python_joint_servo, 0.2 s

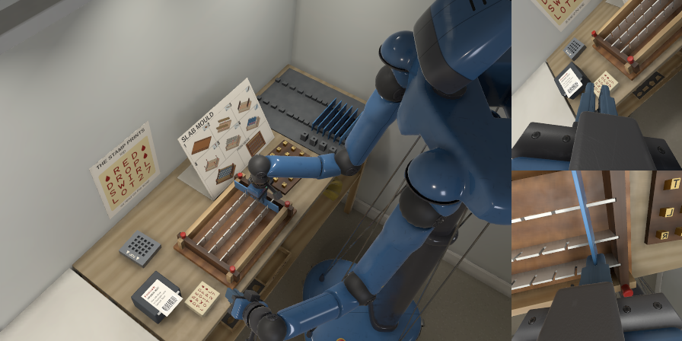R joints -12 7 97 -5 -109 45, 458 -157 96, -6 -10 -99, -57 -82 12, 3. L joints 32 12 102 57 -100 -109, 542 290 251, 49 -66 -57, -82 -14 -55, 10. Torso joints 815. Base. Camera 484 873 1580, 0 -62 -79, -100 -2 2
right.servo_j([-0.203, 0.128, 1.698, -0.092, -1.907, 0.783])
right.gripper.move(0.003)
left.servo_j([0.563, 0.210, 1.782, 0.988, -1.749, -1.909])
left.gripper.move(0.010)
torso.move(0.815)
base.move(0.000, 0.000, 0.000)

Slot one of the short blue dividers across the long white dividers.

right.servo_j([-0.203, 0.125, 1.676, -0.091, -1.882, 0.785])
right.gripper.move(0.000)
